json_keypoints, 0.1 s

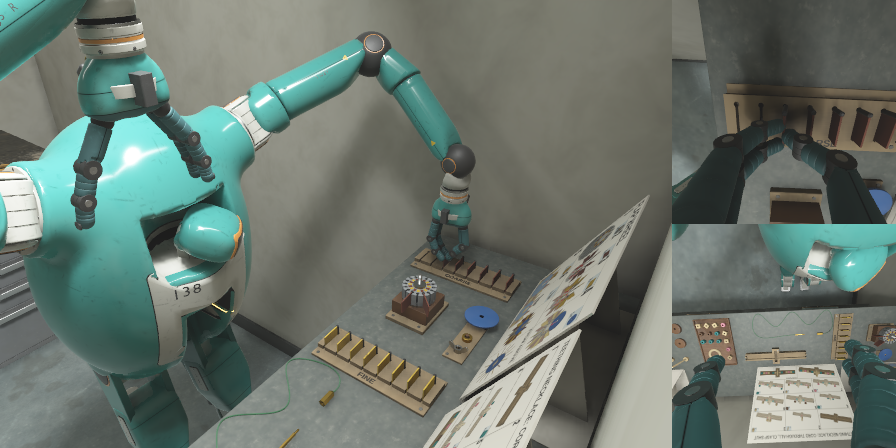R 271 -140 436, 0 1 -100, 0 100 1, 126, tips 0 -75 146, 12 74 147, -12 74 147. L 359 509 45, -1 1 -100, 100 -2 -1, 0, tips 0 6 145, 12 -7 146, -12 -7 146. Base. Camera 742 -399 660, -54 69 -48, 79 61 -2
{"right": {"points": [270.4, -140.5, 555.7, 270.5, -212.8, 435.2, 270.7, -66.7, 436.2], "thumb": [0.0, -74.9, 145.6], "index": [11.5, 73.6, 146.7], "middle": [-11.5, 73.6, 146.7]}, "left": {"points": [361.0, 507.7, 164.7, 369.4, 508.6, 44.6, 349.4, 508.9, 44.8], "thumb": [0.0, 6.1, 144.7], "index": [11.5, -6.7, 146.3], "middle": [-11.5, -6.6, 146.1]}, "base": [0.0, 0.0, 0.000]}

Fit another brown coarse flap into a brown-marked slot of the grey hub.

{"right": {"points": [270.1, -140.6, 555.8, 270.2, -212.9, 435.3, 270.4, -66.8, 436.3]}, "left": {"points": [364.4, 500.3, 200.2, 372.8, 501.8, 80.1, 352.8, 500.9, 80.3], "thumb": [0.0, -24.6, 123.4], "index": [11.5, 18.3, 131.5], "middle": [-11.5, 17.7, 132.0]}, "base": [-0.1, 0.2, 0.000]}
